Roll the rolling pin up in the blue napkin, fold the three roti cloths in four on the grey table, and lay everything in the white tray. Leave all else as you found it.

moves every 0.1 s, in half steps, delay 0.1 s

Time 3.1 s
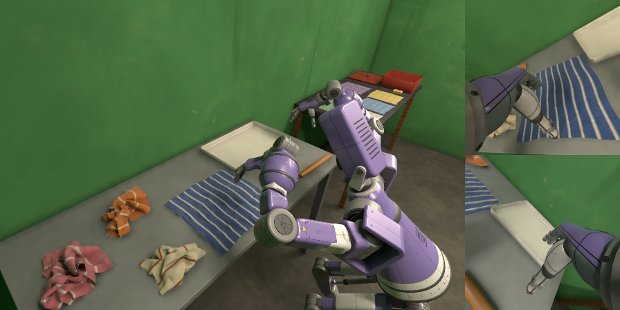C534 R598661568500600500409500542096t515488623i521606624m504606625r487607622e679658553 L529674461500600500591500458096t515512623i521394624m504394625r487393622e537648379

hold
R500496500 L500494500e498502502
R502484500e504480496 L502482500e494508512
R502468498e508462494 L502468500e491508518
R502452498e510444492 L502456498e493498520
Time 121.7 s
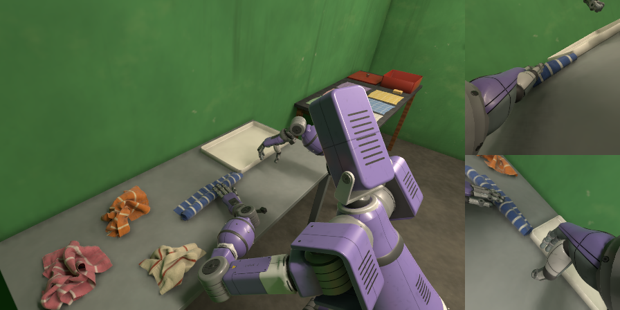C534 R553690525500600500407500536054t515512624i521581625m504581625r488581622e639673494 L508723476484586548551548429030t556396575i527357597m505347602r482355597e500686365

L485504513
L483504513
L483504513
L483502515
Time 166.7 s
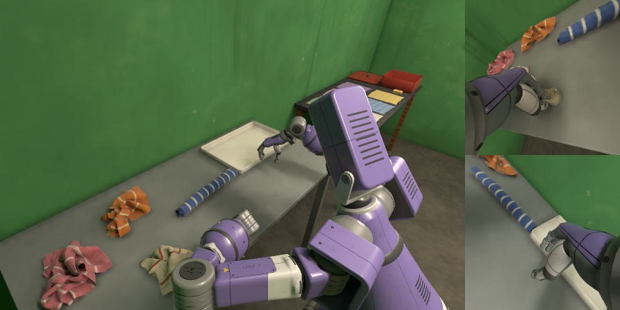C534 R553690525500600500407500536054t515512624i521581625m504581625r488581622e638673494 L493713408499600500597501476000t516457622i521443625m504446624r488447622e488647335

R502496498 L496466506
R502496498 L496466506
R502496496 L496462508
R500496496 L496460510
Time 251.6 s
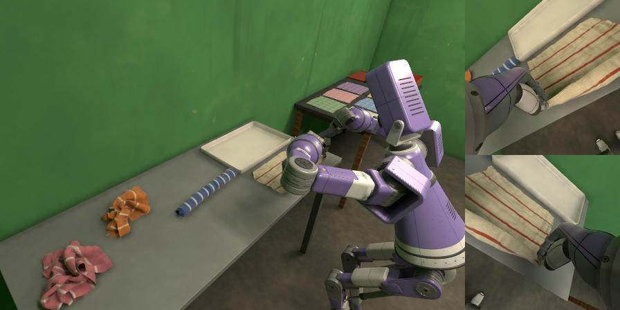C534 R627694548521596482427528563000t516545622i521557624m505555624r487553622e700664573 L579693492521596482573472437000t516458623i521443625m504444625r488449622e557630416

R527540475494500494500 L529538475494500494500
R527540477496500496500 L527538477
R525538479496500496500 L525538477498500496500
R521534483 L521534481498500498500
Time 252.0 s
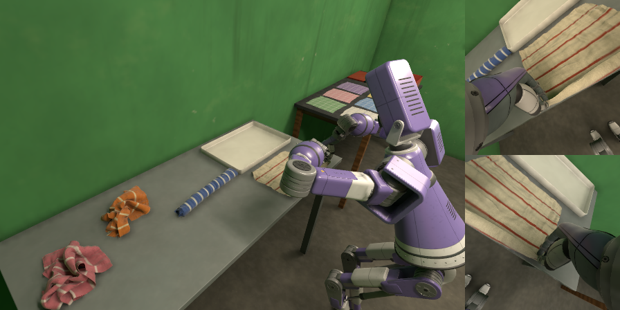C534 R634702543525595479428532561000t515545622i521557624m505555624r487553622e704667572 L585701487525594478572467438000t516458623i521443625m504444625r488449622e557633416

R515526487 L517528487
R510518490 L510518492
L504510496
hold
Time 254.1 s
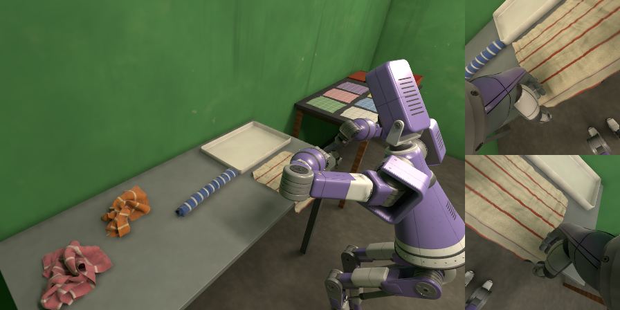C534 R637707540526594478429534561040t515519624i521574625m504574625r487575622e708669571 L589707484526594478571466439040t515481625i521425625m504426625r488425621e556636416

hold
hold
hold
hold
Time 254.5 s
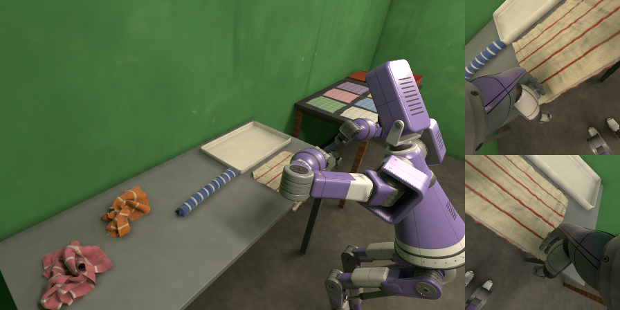C534 R637707540526594478429534561040t515519624i521574625m504574625r487575622e708669571 L589707484526594478571466439040t515481625i521425625m504426625r488425621e556636416

R496496504502500502500t500499500i500501500m500501500r500501500 L496496504502500502500t500501500m500499500r500499500
R490492510504500504500t500497500i500503500m500503500r500503500 L490490508504500504500t500502500i500498500m500497500r500497500
R481484517506500508500m500503500 L479484515508500506500t500503500m500497500
R473482523510500510500 L471482521510500510500i500498500
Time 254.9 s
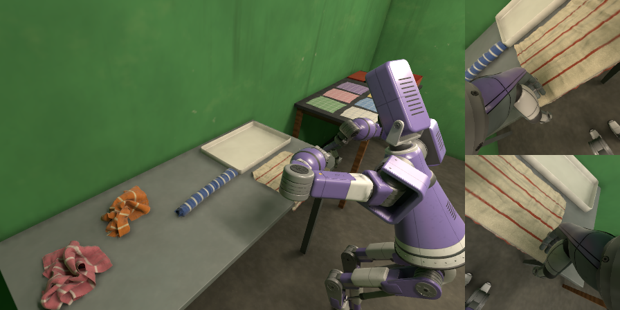C534 R636706541524595480428532562043t515518624i521576625m504576625r487577622e707669571 L587706485524595479572468438043t515482625i521424625m504424625r488424621e556636415

R467482529511500514500t500497500i500503500m500503500r500503500 L463482527511500514500t500504500i500497500m500497500r500497500
R463488533513500517500i500502500 L459488530513500517500t500502500e500494500
R459496536515500517500t500496500i500504500m500504500r500504500 L455496534515500517500t500504500i500496500m500496500r500496500e500498502
R456506538517500517500t500498500i500502500m500502500r500502500 L453504536517500517500t500502500i500498500m500498500r500498500e500506504
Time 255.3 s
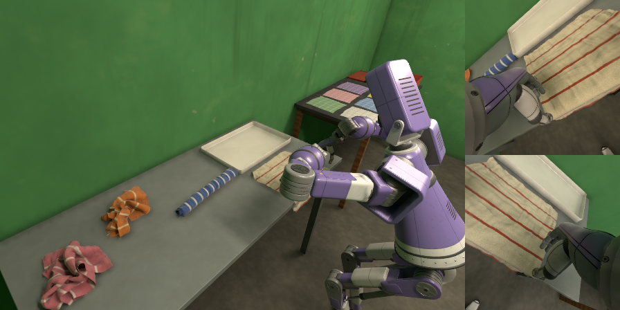C534 R628703548514598487425519564049t515515624i521579625m504579625r487580621e706669571 L579703491514598487574481436049t515485625i521421625m504421625r488421621e557635415

R456512538515500519500t500496500i500503500m500503500r500503500 L451512536517500517500t500504500i500496500m500497500r500496500
R461516536513500517500t500498500 L455516534515500517500t500502500i500498500r500498500
R469518529510500512500t500497500i500502500m500502500r500502500 L465520527510500512500t500502500i500498500m500498500r500498500
R477522521506500506500 L473522519506500508500
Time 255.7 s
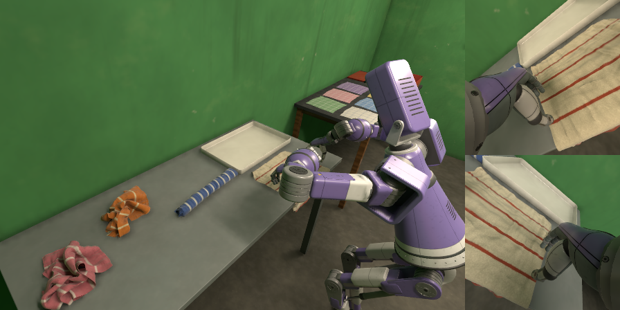C534 R619706555503600497424504565055t515512624i521582625m504582625r487583621e705671571 L569705498503600498576497435056t515489625i521418625m504418625r487417621e556637415

R485524515504500504500t500499500e500504498 L484526511504500504500m500499500
R490526508 L490526508
R496524506 L494524504
R498522502 L498520502
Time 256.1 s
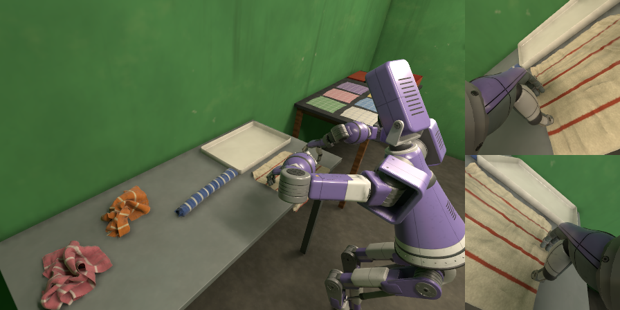C534 R616711558500600500424501565057t515510624i521583625m504583625r487583621e705672570 L566711501500600500576500435057t515489625i521417625m504417625r487417621e556641417

R500516500 L500516500
R500512498 L500512500
R500508500 L500506500
L500504500
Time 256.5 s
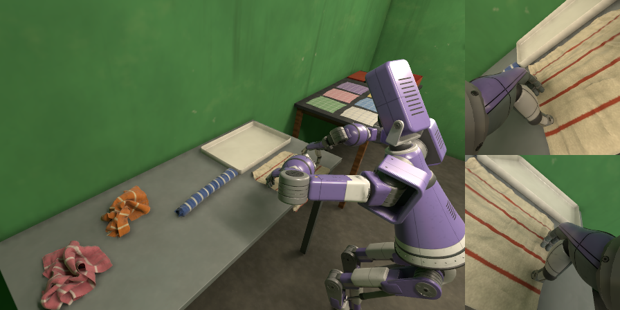C534 R616714558500600500424500565057t515510624i521583625m504583625r487583621e705674569 L565714501500600500576500435057t515489625i521417625m504417625r487417621e556643418

hold
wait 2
R500502500m500501500 L500502500
R500504500 L500504500
R500506500 L500506500
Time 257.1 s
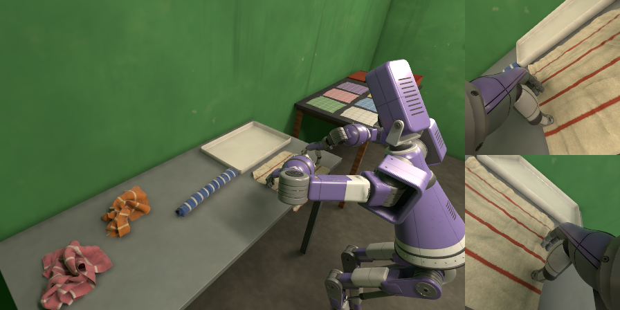C534 R616714558500600500424500565057t515510624i521583625m504583625r487583621e706674569 L566714501500600500576500435057t515489625i521417625m504417625r487417621e556643418

R500508500 L500508500
L500510500500500500500
L500508500
Lt501501500
hold
Rm500502501 Lm500499501
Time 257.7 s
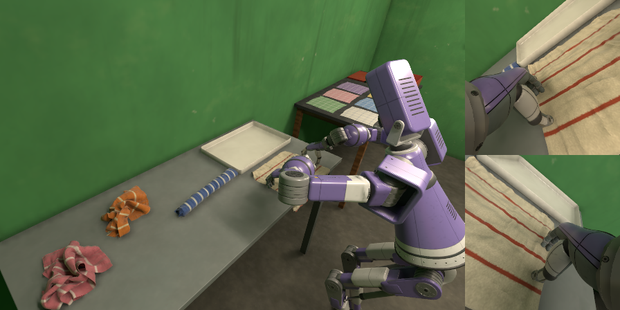C534 R616714558500600500424500565058t515510624i521583625m504583625r487583621e705674569 L565714501500600500576501435057t514490624i521417625m504417625r487417621e556643418

hold
Rt501500500 Lt502500500
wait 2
Rt500504500i500498500m500500501r500495500 L502506498t501497500i500502500m500501500r500505500
Rt501511500i500494500m500498500r500494500 Lt501490500i500506500m500503500r500506500
Rt501517499i500491500m500496500 Lt501483499i499509500m500505500
Rt501518498i500490499m500494500r500496500 Lt501482498i499509500m500506500r500504500
Rt501516498i500491499m500493500r500495500 L498508500t501484497i500509499m500507499r500505500
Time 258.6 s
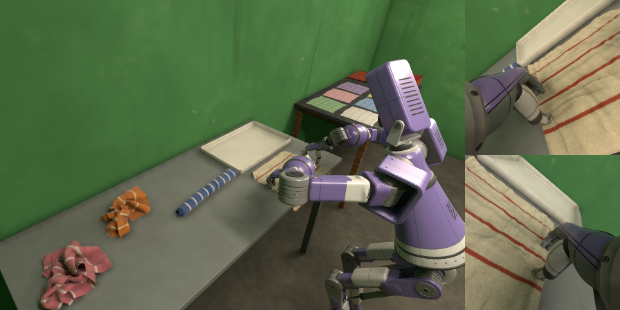C534 R616714558500600500424500565047t515517624i521578625m504581625r487578622e706674569 L566714501500600500576500435048t515484624i521423625m504419625r487422621e556643418

Rt500507499m500493500r500493500 Lt501493499m500507500r500507500
R502506498t500501500i500497500r500495500 L500506498t500499500m500504500r500505500
Rt499494501i500502501m500499501r500499500 Lt500506502i500499501m500500501r500500501
Rt499489502i500505501m500502501r500504500 Lt499511502i500495501m500497501r500496500
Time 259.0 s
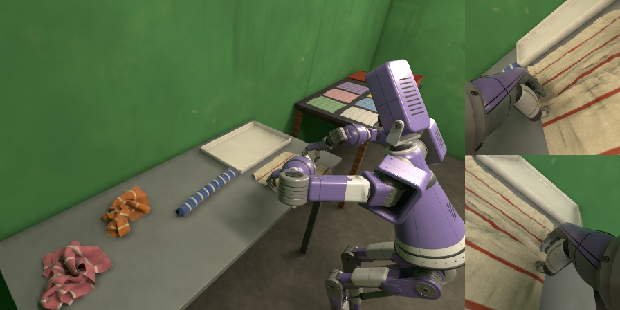C534 R616714558500600500424500565026t516531623i521570624m504573624r487571622e706674569 L565715501499600501576501435026t516469622i521430624m504427624r487429621e556644418

Rt499488502i500506501m500503501r500505500 Lt499512502i500494501r500495500
Rt500489501i500506501m500503501r500504500 L500508500t499511501i500493501m500497501
Rt500491500i500505500 Lt500510501
Rt500492500i500504500m500503500 Lt500509501i500496501m500498501
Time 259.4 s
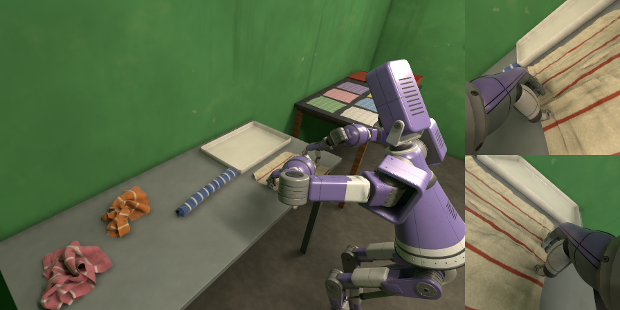C534 R616714558500600500424500565038t515521624i521574625m504575625r487576622e706674569 L566714501500600501576501435038t515478624i521426625m504425625r487424622e556644418

L500506498t500508500i500496500
Rt500504500i500498500m500500501r500494500 Lt501498500i500501500m500500501r500505500
Rt501512499i500494499m500497500 Lt501489499i500506499m500502500r500506500
Rt501519497i500490498m500495499 Lt501481497i500510498m500504499
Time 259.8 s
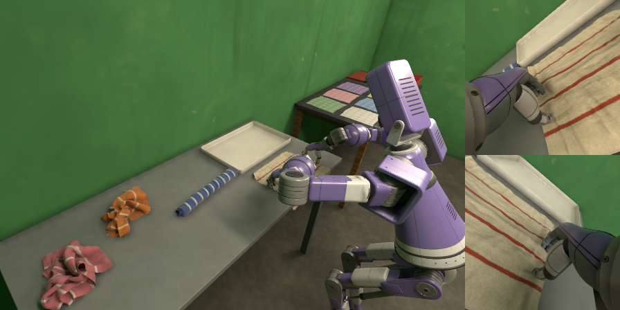C534 R616714558500600500424500565046t515515624i521576625m504576625r487575622e706674569 L566714501500600501576501435047t515485624i521423626m504424625r487425622e556644418

Rt501518497i500491499m500495499 L500508500t501481496i500510498m500505499
Rt501513497i500493499m500495499r500497500 Lt501486497i500507499m500505499r500503500
Rt501507498i500495499m500495500r500496500 Li500505500m500504500r500503500
R502506498t500501500i500497500r500495500 Lt500499500i500502500r500504500
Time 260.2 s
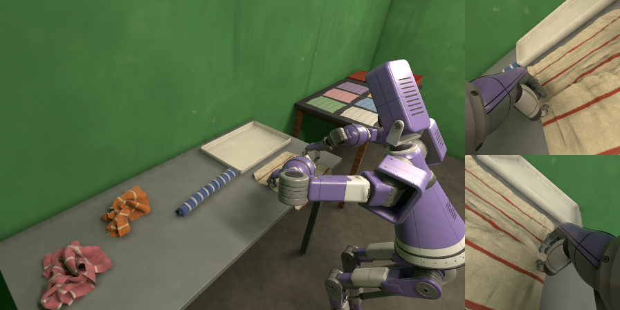C534 R616715558500600500424500565020t516534622i521567624m504571624r487571622e706674569 L565715501500600501576501435020t516466621i521434624m504428624r487430622e556644418

R500506500t499496502i500500501m500498501r500496500 L500506498t500503502i500500501m500502501r500504500
R500508500t499494502i500502501r500497500 Lt499505502r500504500
Rt499494502i500502501r500498500 L500508498t499505502i500498501
R502508498m500500501r500498500 Lt499504502m500501501r500502500
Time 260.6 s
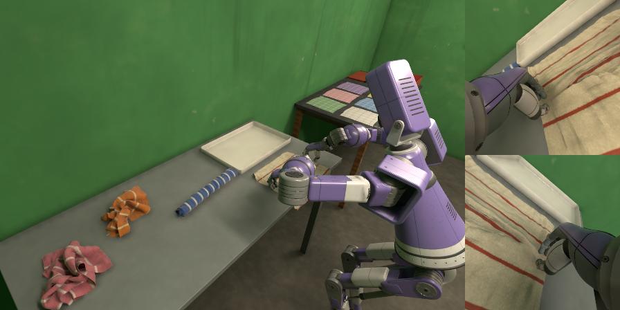C534 R616715558500600500424500565015t516535622i521563624m504567624r487565622e706674569 L566715501499600501576501435016t516465622i521436624m504432624r488435622e556644418

Rt499494502i500503501 Lr500502500
Lt500505501r500501500
R500508500t500494502i500503501m500501501r500503500 L500508498t500507501i500498501m500499501r500497500
Rt500492502i500504501m500502501r500506500 Lt499509502i500496501r500494500
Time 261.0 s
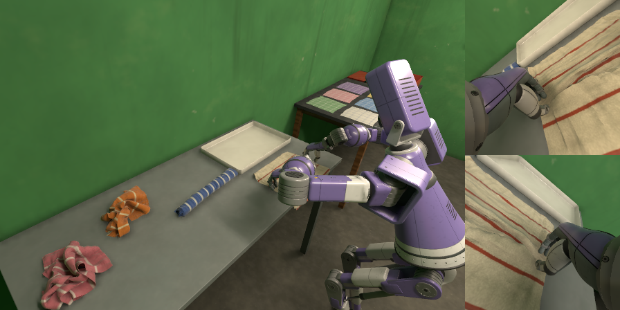C534 R616714558499600500424500565018t515533623i521565624m504567624r487563622e706674569 L565714501499600501576501435017t516466623i521435625m504433625r488438622e556644418

Rr500506500 Lm500498501r500494500
R502506500t499491502i500504501m500503501 L500508498t500507501
Rt499491502i500504501 Lt500509501i500496501
Rt499490502m500503501 L500506498t500510501i500495501m500497501
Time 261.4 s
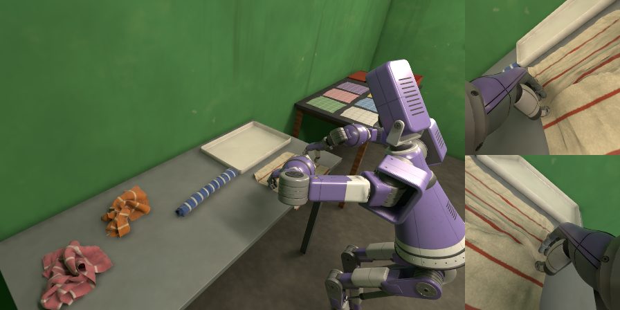C534 R616714558500600500424500565021t515530623i521567625m504567625r487569622e706674569 L566714501500600501576501435021t515469624i521434625m504433625r487431622e556644418

R500508498t500491501i501503501 Lt500509502
Rt500499500i500499500m500500501r500495500 Lt500499500i501500500m500500501r500505500
Rt501507499i500496499m500498500r500494500 Lt500491498i500505499m500503499r500507500
Rt501513497i500493498m500496499 Lt501484496i500509498m500504499
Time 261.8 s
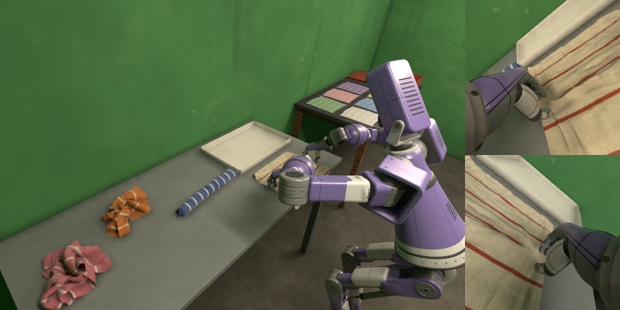C534 R616714558500600500424500565027t515527624i521568626m504569625r487568622e705674569 L566714501500600501576501435028t515475624i521432625m504432625r487432622e556644418

Rt502516496i500491498m500496499 L500508500t501485496i499508498m500504499
R502506500t501513496m500496499r500498500 Lt501489497i500506498m500503499
Ri500495499 Li500504499m500503500r500502500
R500506500t500504499m500498500r500498500 Lt500497499i500503499
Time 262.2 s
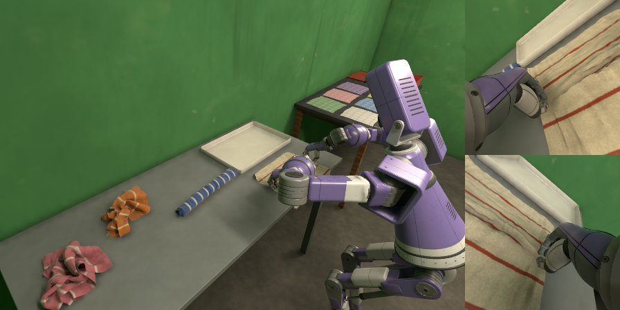C534 R616715558500600500424500565005t516542620i521559623m504564624r487563622e706674569 L565715501500600501576501435004t516458620i521441623m504437623r488438622e556644418

Rt500500501r500498500 L500506498t500499500i500502500m500502501r500502500
R500506498t500497502i500501501r500498500 Lt500501501r500502500
Rt500495502i500502501m500500501r500498500 Lt499504502i500499501m500500501r500502500
R502508498t499486504i500507503m500503503r500504500 L500508500t499513504i500492503m500496502r500495500
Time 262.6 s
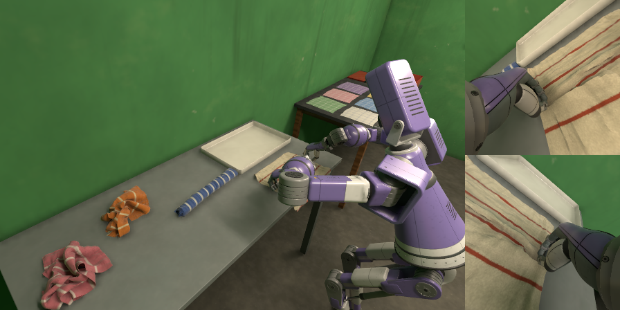C534 R616715558500600500424500565001t516544621i521557623m504562623r487561622e706675569 L565715501500600501576501435000t516457620i521444623m504440623r488440622e556644418

Ri500509502 Lt499513504i500490503m500495503
Rt499494502i500506502m500503502r500501500 Lt499505502i500494502m500496502r500501500
R500508500t500501500i500501500m500501500r500495500 L500508498t500500501i500497501m500498501r500505500
Rt500506499i500497500m500499500r500495500 Lt500496499i500501500m500500501
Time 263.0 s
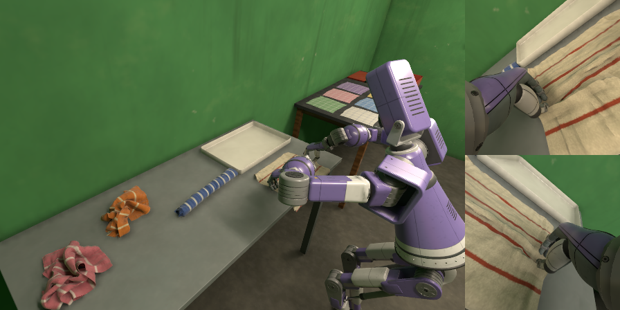C534 R616714558499600500424499565010t516536623i521561624m504562624r487564622e706674569 L566715501500600501576501435006t516462622i521442624m504440624r487437622e556644418

Rt501509498i500495499 Lt500496499
Rt501511496i500494498m500498499 L500508500t501492497i500504499m500502500r500501500
Rt501510496i500494498m500497499r500499500 Lt501491497i500504499m500502500r500501500
Li500504499r500501500
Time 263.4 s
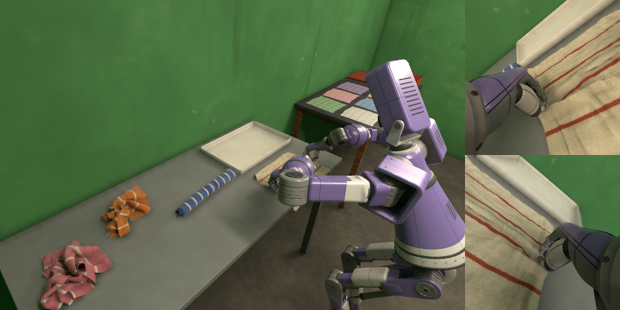C534 R616715558500600500424500565000t516544621i521557624m504561624r487559622e706675569 L565715501499600501576501435000t516457621i521443623m504441624r488442622e556644418

R500500500500500500500r500499500 L500500500500500500500t499510504i500495502m500497502r500499500
Rr500499500 Lt500505502i500499501m500499501r500501500
Ri500496499 Lt500496499i500503499m500501500r500502500
Rr500499500 Lt501488495i500507498m500503499
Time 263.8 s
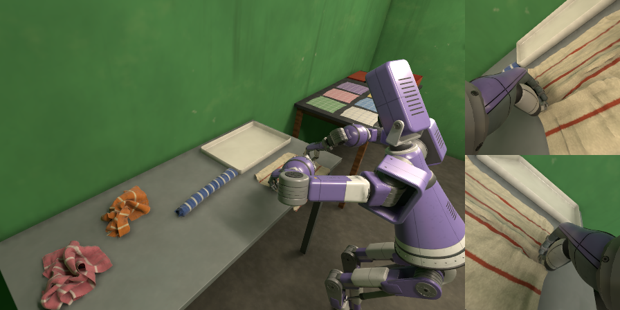C534 R616715558500600500424500565000t516546620i521556623m504559623r487558622e706675569 L565715501499600501576501435003t516460623i521442624m504441624r487442622e556644418

Ri500495499 Lm500503499r500502500
Rt501504499i500496499 Lt499511503i500497502m500498502r500496500
R500502500t499488504i500503502m500501502r500503500 L500502500i500496502r500496500
R500504500i500504502 L500504500t500510503i500495502
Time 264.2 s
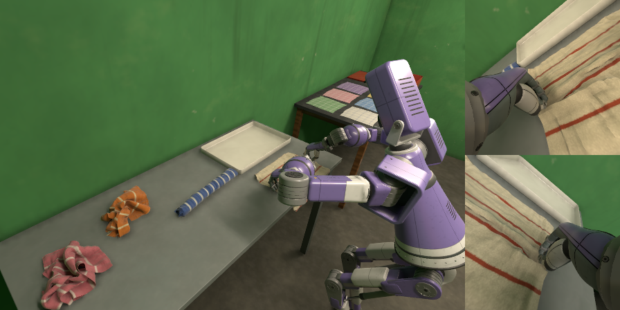C534 R616715558500600500424500565000t516546620i521556624m504559623r487557622e706675569 L565715501499600501576501435000t515455621i521444624m504443624r487444622e556644418

R500506500t499492503i500502502m500499502r500501500 L500506500t500503501i500498501m500500501r500501500
Rt500502500i500501500m500501500r500496500 L498508500t500501501r500501500
R500508500t501509497i500497498m500499499r500495500 Lt500499500r500504500
Rt501512496i500495498m500498499r500496500 L500508500t501494498i500503499m500501499r500506500
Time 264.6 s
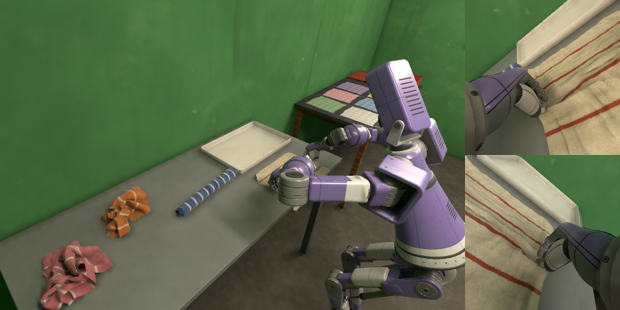C534 R616714558499600500424499565004t515538624i521556625m504558625r487558622e706674569 L565714501499600501576501435006t515464624i521443625m504443625r487442622e556644418

Rt501513496i499493498m500497499 Lt501489497i500506498m500502499
Rt501510497 Lt502485495i500509497m500504499
R500508500 Lm500503499
Rt500493503i500503502m500502502r500499500 Lt501490496m500503499r500501500
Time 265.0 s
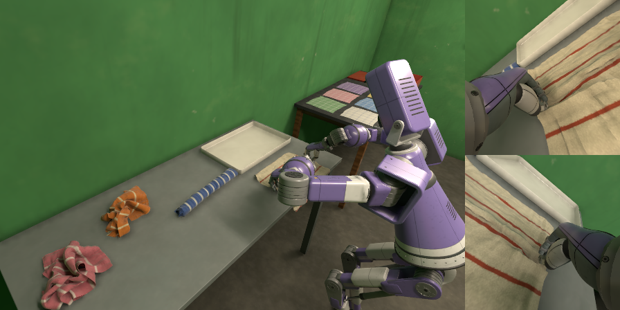C534 R616715558499600500424499565000t515546622i521554624m504556623r487554622e706675569 L565715501499600501576501435000t516457622i521447624m504445624r487447622e556644418

R500500500500500500500t501498503i501499502m500499502r500495500 L500500500500500500500i499506498r500501500
Ri501499501m500498501r500495500
Rt501503500i500495500m500496500r500495500 Lr500501500
R500504500t501504500i500494499m500495500r500496500 Lt502491497
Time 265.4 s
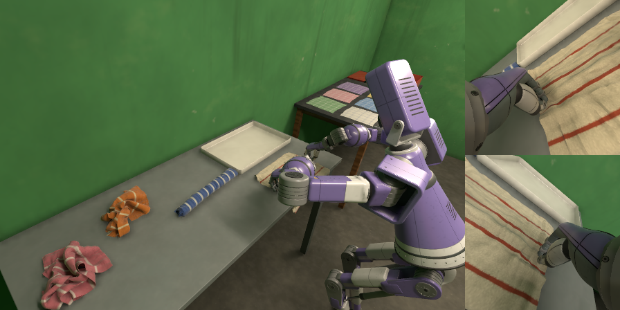C534 R616714558499600500424499565000t514543625i521554626m504556625r487550622e706675569 L565715501499600501576501435000t515455622i521447624m504447623r487448622e556644418

Ri500493498m500496500
Rm500495500
Rm500494500 Lt500504502i501500501m500500502r500503500
Rt501510497i499494498m500498499 Lt500502502i501502501m500502502r500504500
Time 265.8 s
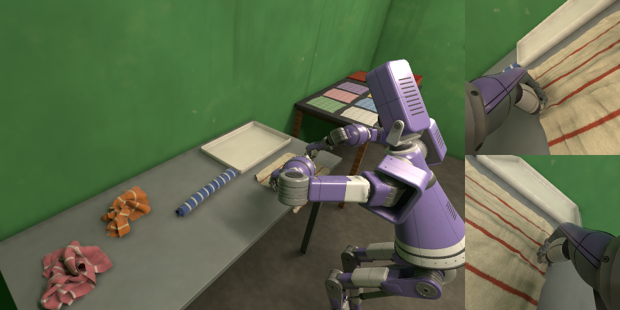C534 R616714558499600500424499565000t514543626i522552626m504551626r487547622e706675569 L565715501499600501576501435000t515455622i520447624m504447623r487449622e556644418

Rt502517494i498490496m500497497 Li500503501
Rt502523491i498487495m500496496 Lt501497501i500504500m500504500
Rm501496497 Lt501495500i500506499m500505500
Rt503519493 Li500504499m500503500r500498500
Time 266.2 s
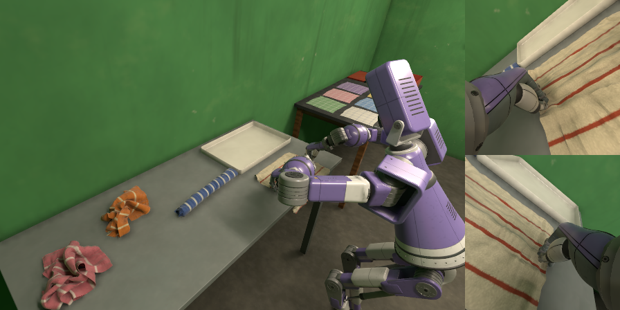C534 R616714558499600500424499565000t514547625i522552626m503550625r487547622e706675569 L565714501499600501576502435000t514459625i521448626m504449625r487453622e556644418

R500502500t503515494i498489496m501497498r500502500 L500502500t501506499i500494500m500491501r500490500
R500500500t502506497i499495498m500498499r500503500 L500500500i500498499m500494499r500495500
R500496500500500498500t501495500i499501499m500502500r500507500 L500496500t501505498i500496500m500493499r500494500
R500490500t502493500i499504500m500506501r500507500 L502492500t501505499i499495500m499493499r500495500
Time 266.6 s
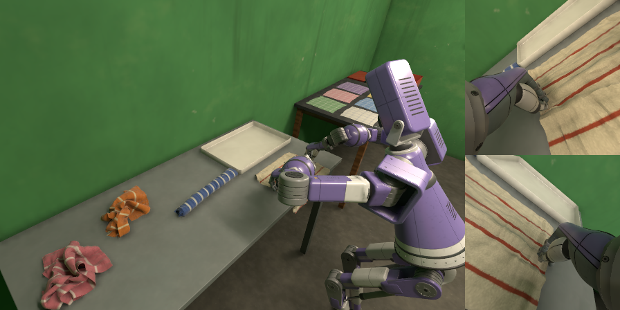C534 R616714558499600500424499565000t514547625i522552626m504551625r487547622e706675569 L565714501499600501576501435000t515460625i522447626m504447626r487448621e556644418

R500488500498500498500t501494500i499502499m500503500 L502490500t500504500i499493500m500494500r500493500
R502492498t501493500i500505500m500504500r500505500 L502490500498500500500t500504501i500494500m500497501r500494500
R502494498t500494500m500503500r500505500 L502492500t500506501i500493500m500496501r500493500
R502494498t500493500i500506500m500506500r500506500 L502494498t500504500i500496500r500496500
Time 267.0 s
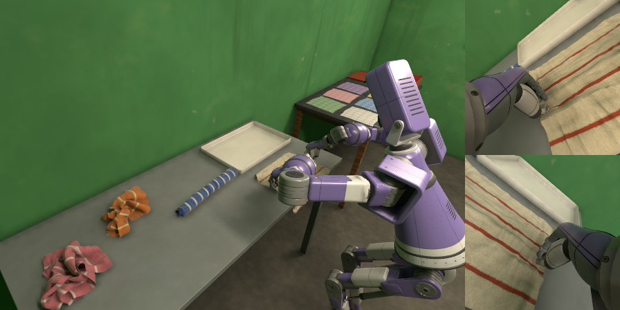C534 R616712558500600500424501565000t515540624i521555625m504555625r487555622e705674570 L566713501499600501576501435010t515466624i521441625m504439625r487441621e556643418

R502492498 L502494498t500506500i500495500m500495500r500494500
R502494496t500495500i500505500m500505500r500505500 L502494498i500496500
R502494496t500496500i500504500m500504500r500504500 L502496498t500505500i500495500m500496500r500495500
R502496498t500495500i500505500m500505500r500505500 L502496498i500496500m500496500r500496500
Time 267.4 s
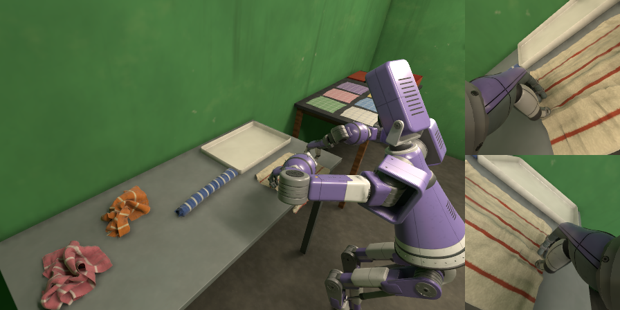C534 R616711558500600499424501565014t515532624i521561625m504561625r487562622e705673570 L566711501499600500576501435023t515472624i521434625m504434626r487433621e556642417

R504496498502500500500t500496500i500504500m500504500r500504500 L502496498t500505500i500496500m500495500r500496500
R504498496t500495500i500505500m500505500r500505500 L502496498i500496500m500495500r500496500
R504498496t500496500i500504500m500504500r500504500 L504498498t500505500i500495500m500495500r500496500
Rt500495500i500505500m500505500r500505500 L504498498502500500500t500504500i500495500m500495500r500495500
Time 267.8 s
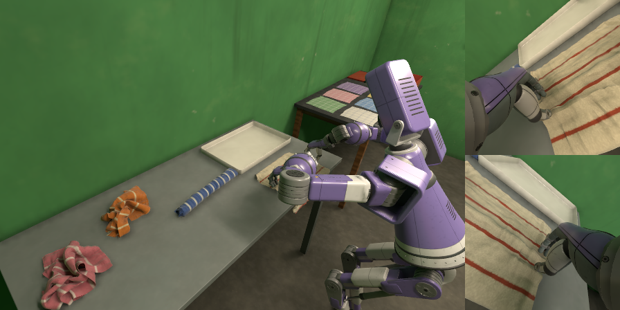C534 R617710557500600500424500565025t515527624i521567625m504567625r487567622e706673570 L567710501499600500576501435033t515477624i521429625m504429626r487428622e556642417

R502498498t500496500m500504500r500504500 Lt500505500i500496500m500496500r500496500
R502500496t500496500i500504500m500505500r500505500 L502500498i500496500m500496500r500496500
R502500496t500495500i500504500m500504500r500504500 Lt500505500i500496500m500496500r500496500
R502502498i500504500m500505500r500504500 L502502498i500496500m500496500r500496500
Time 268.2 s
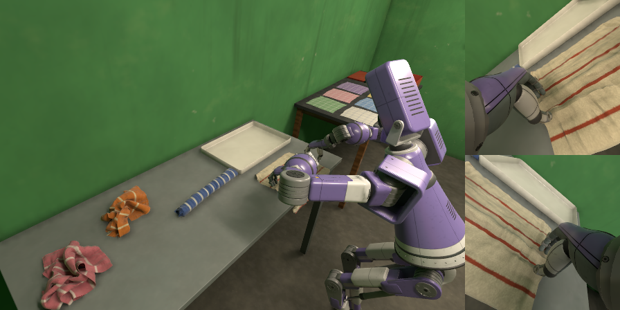C534 R618710557500600500424500565035t515522624i521572625m504572625r487573622e706673570 L567710500499600501576501435044t515482624i521424625m504423626r487423622e556642417

R502500498t500495500i500504500r500504500 Lt500505500i500496500m500496500r500496500
R502500498i500504500m500504500r500504500 L502500498i500497500m500496500r500496500
R504500498t500495500i500504500m500504500r500504500 L502500498t500505500i500496500m500496500r500496500
R504502498i500504500m500504500r500504500 L502500498t500504500m500496500r500496500
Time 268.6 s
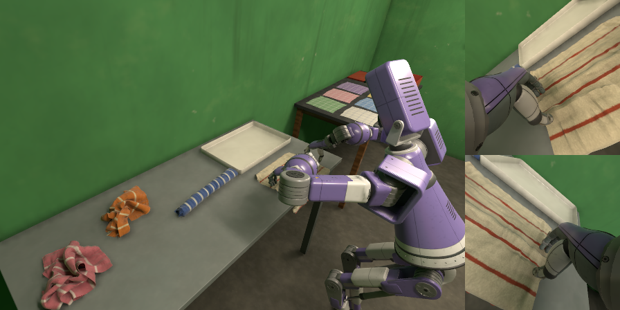C534 R618710556500600500424500565046t515517624i521577625m504578625r487578622e706673570 L568710500499600501576501435054t515487624i521419625m504418626r487418622e556642417

R502502498t500495500i500504500m500504500r500504500 L502502498t500505500i500495500m500496500r500496500
R502502496m500504500r500504500 L502502498t500505500i500497500m500497500
R502502496500500502500t500495500i500504500m500504500r500504500 L502504498t500504500i500495500m500496500r500496500
R502504498t500495500m500504500 L502504498t500505500i500496500r500498500
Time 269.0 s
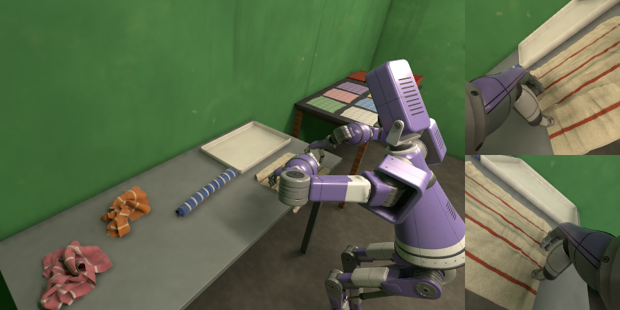C534 R619710556500600500424500565055t515512624i521582625m504583625r487583622e706673570 L568710500499600501576501435064t515493624i521414625m504413626r487413622e556643416

R502504498t500495500i500505500m500504500r500504500 L502504498i500495500m500496500r500495500
Rt501491500i500509500m500508500r500509500 Lt500509500i500491500m500491500r500491500
R502502500t501487500i499513500m500513500r500513500 L500502498t500511500i500491500m500488499r500487500
Rt500487500m500513500r500513500 Lr500491500
